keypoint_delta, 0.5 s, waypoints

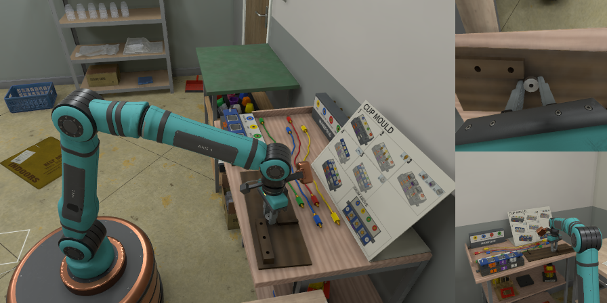R 131 785 683, 0 100 0, -35 0 94, 28. Camera 1671, 0 61 79, 100 0 0

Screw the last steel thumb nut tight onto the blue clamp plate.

R500472504490501527508501473
